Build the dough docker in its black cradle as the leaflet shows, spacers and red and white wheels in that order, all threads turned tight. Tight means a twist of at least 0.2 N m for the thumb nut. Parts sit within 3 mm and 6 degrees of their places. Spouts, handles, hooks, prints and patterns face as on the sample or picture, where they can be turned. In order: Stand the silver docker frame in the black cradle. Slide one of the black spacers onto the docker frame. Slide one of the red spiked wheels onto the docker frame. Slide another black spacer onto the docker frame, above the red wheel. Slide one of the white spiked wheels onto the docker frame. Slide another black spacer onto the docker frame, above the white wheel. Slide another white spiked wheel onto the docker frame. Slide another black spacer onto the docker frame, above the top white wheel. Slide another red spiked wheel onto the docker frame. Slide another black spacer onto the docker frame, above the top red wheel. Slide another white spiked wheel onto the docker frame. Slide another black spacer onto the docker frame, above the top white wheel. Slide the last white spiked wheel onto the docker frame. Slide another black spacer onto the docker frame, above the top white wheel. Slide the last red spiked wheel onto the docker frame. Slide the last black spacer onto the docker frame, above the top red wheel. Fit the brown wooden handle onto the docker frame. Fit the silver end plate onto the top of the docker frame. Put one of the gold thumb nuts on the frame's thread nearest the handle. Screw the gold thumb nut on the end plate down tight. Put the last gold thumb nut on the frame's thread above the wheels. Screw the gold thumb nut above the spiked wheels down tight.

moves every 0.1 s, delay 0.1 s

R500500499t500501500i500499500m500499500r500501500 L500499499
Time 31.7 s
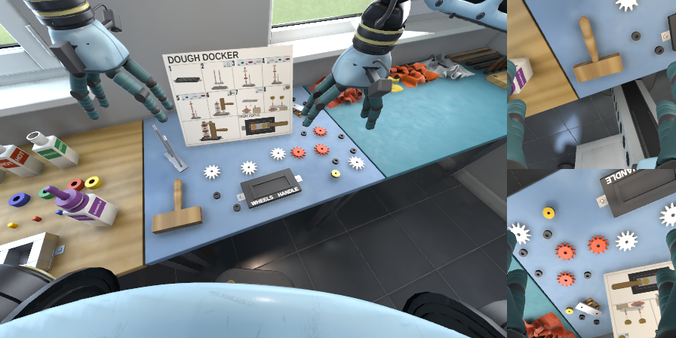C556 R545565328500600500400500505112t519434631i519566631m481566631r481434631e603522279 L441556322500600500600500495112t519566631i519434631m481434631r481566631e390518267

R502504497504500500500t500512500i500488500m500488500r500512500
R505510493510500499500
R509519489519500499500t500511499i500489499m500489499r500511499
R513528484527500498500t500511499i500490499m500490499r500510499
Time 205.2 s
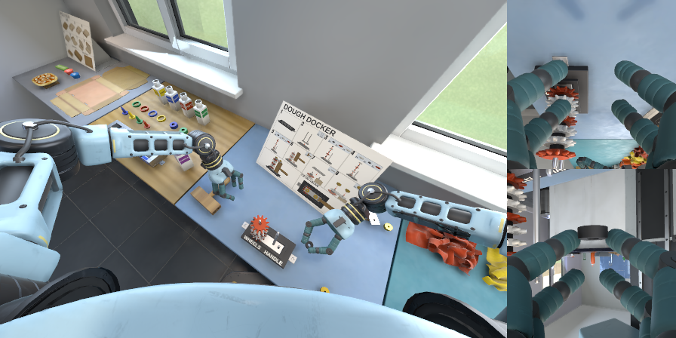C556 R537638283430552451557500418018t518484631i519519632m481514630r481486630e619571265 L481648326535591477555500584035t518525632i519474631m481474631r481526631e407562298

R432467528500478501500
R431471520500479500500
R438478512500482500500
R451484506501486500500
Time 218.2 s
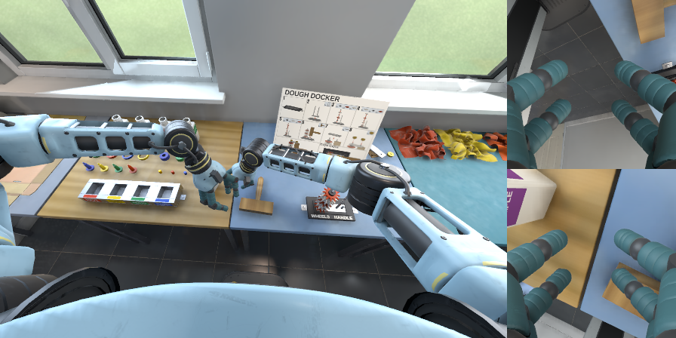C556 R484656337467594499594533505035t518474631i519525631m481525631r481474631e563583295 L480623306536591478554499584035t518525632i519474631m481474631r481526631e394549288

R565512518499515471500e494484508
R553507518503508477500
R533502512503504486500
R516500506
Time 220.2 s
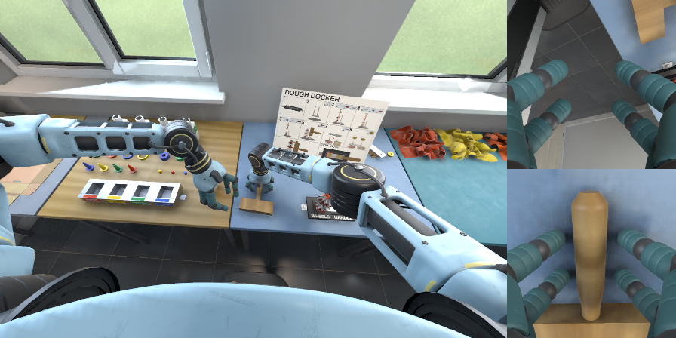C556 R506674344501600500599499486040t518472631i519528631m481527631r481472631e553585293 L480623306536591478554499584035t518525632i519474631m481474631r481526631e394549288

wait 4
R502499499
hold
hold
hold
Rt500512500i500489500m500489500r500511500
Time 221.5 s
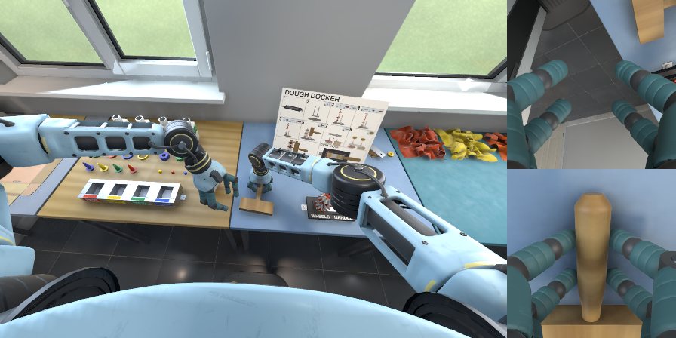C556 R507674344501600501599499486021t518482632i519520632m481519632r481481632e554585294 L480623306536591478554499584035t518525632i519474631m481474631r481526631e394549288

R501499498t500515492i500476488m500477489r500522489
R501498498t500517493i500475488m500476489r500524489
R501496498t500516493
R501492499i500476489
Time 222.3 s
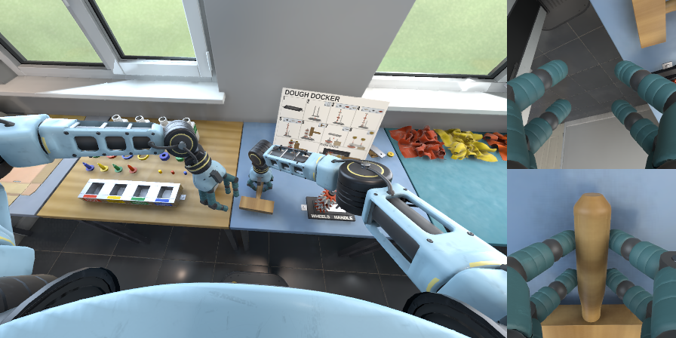C556 R507669344501600501599499486018t518483630i519518631m481517631r481482631e557583295 L480623306536591478554499584035t518525632i519474631m481474631r481526631e394549288

R501490498
hold
hold
hold
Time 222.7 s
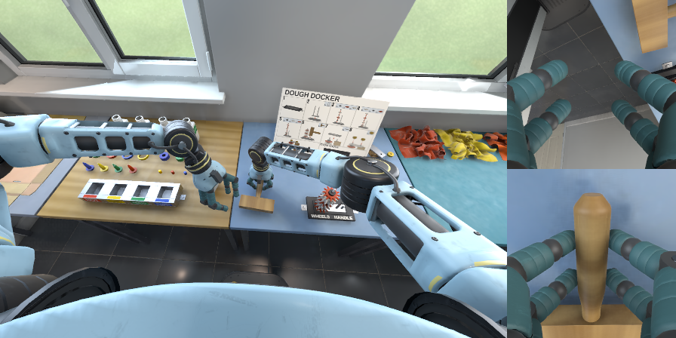C556 R507667344501600501599499486018t518483630i519518631m481517631r481482631e559582295 L480623306536591478554500584035t518525632i519474631m481474631r481526631e394549288

R502488502499491500500e501491503
R504475505499481501500e506484507
R506456510500468501500
R508443513500459501500
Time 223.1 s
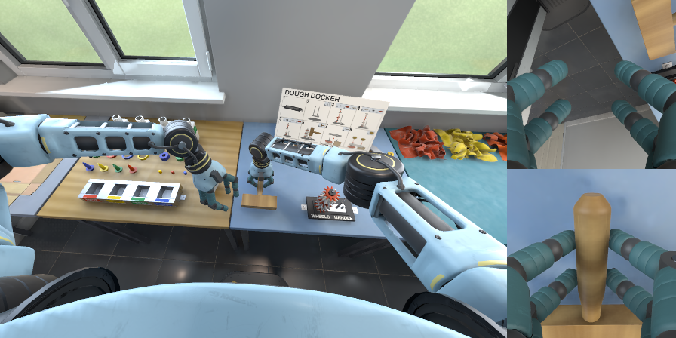C556 R508660346500600501600500505018t518483630i519518631m481517631r481482631e561577297 L480623306536591478554499584035t518525632i519474631m481474631r481526631e394549288

R509435515499452500500
R510432516499450500500
R509431516499449500500
R509433515499451500500e502467507
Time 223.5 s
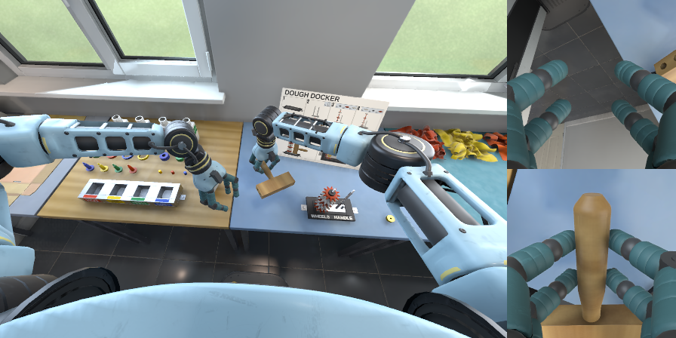C556 R510637352500600501580500560018t518483630i519518631m481517631r481482631e566566300 L480623306536591477554500584035t518525632i519474631m481474631r481526631e394549288

R508443512499458500500e501471504
R507456509499468500500
R504473505500480500500
hold
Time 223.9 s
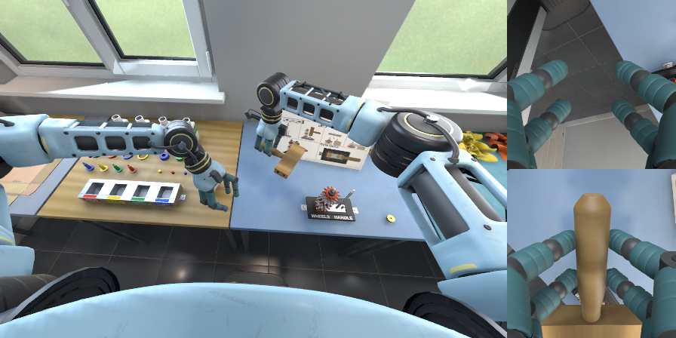C556 R512620356499600500548501588018t518483630i519518631m481518631r481482631e567558302 L480623306536591478554500584035t518525632i519474631m481474631r481526631e394549288

hold
hold
hold
R501499499500500499500
B500499500
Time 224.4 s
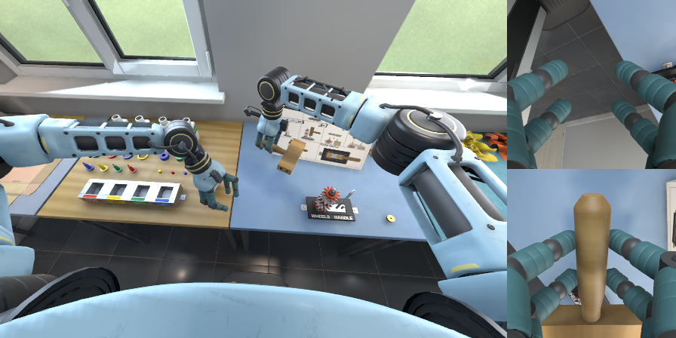C556 R512619356499600500546500589018t518483630i519518631m481517631r481482631e567557302 L480623306536591478554500584035t518525632i519474631m481474631r481526631e394549288

B496494500
B488484500
B480473500
B474463500
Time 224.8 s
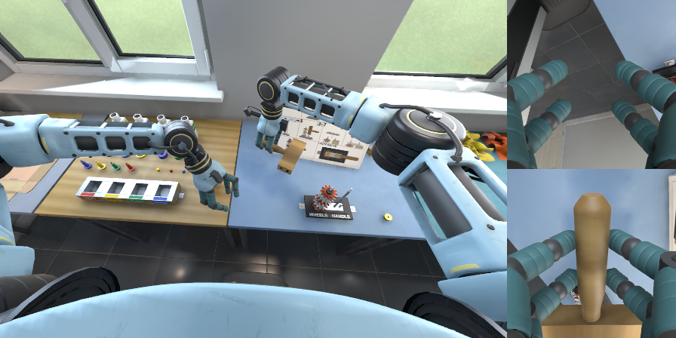C556 R514619355501600500546500589018t518483630i519518631m481517631r481482631e570557300 L481623305536590477554500584035t518525632i519474631m481474631r481526631e397549286

R506497494 B469456501
B466452501
B465452500
B467454500
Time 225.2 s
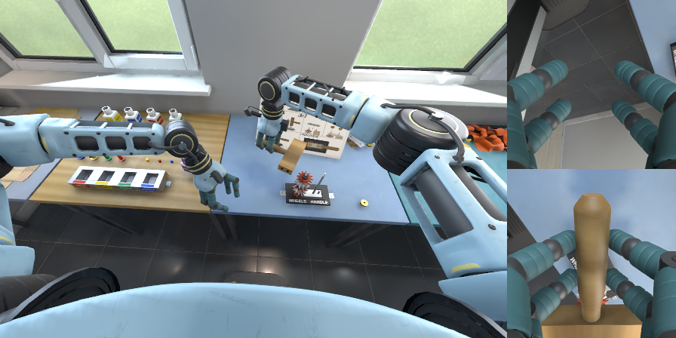C556 R512619356500600500546500589018t518483630i519518631m481517631r481482631e566557302 L480623306536591478554500584035t518525632i519474631m481474631r481526631e393549288

B471459500
B476467500
B483477500
B491487500
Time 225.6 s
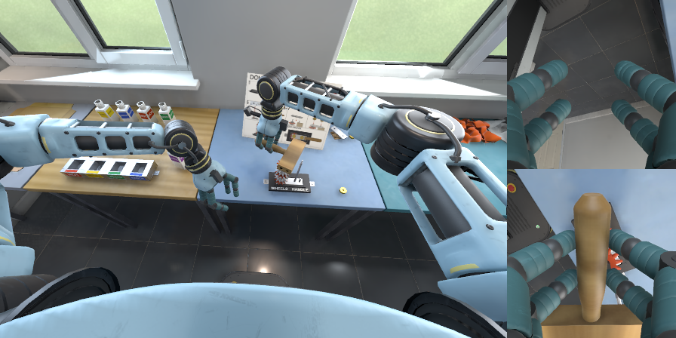C556 R512619357499600500546500589018t518483630i519518631m481517631r481482631e565558303 L479623307535591478554500584035t518525632i519474631m481474631r481526631e392550289

hold
Rt500514495m500476488r500523489
hold
hold
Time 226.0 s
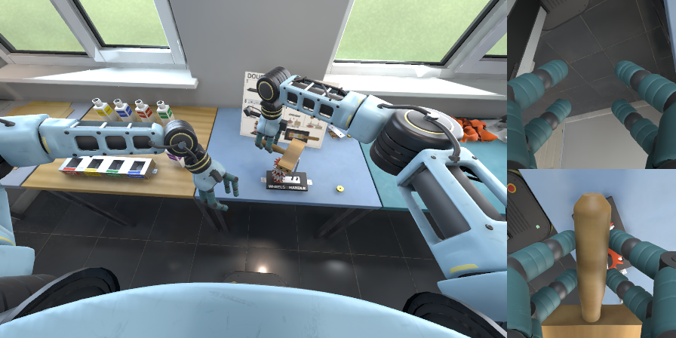C556 R513619356500600500546500589019t518483631i519518631m481517631r481482631e567557301 L480623306536591477554500584035t518525632i519474631m481474631r481526631e395549287

hold
hold
hold
hold
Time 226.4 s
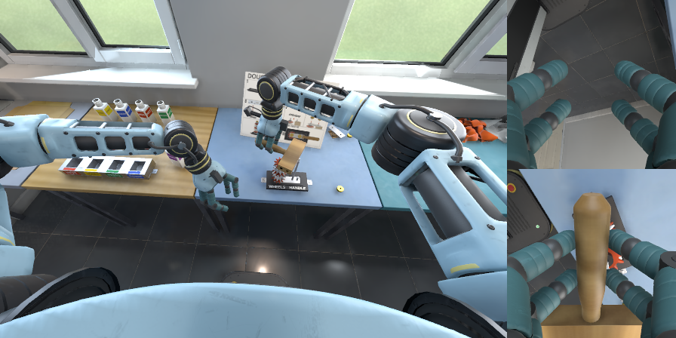C556 R512619356500600500546500589019t518483631i519518631m481517631r481482631e566557302 L480623306536591478554499584035t518525632i519474631m481474631r481526631e394549288

hold
hold
hold
hold
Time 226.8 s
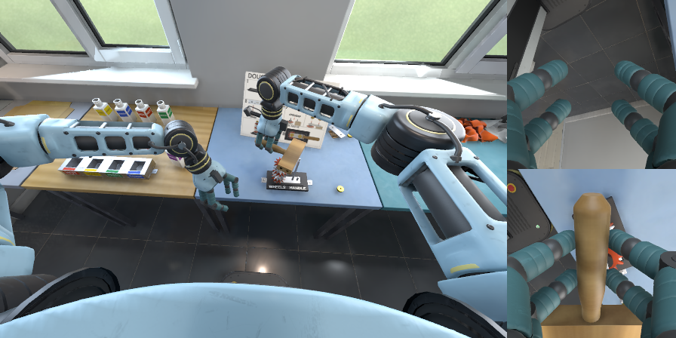C556 R512619356500600500546500589019t518483631i519518631m481517631r481482631e567557301 L480623306536591478554500584035t518525632i519474631m481474631r481526631e394549287

R506498497499490500500
R511498495498479501500
R518497493496464501500
R524496491495452501500
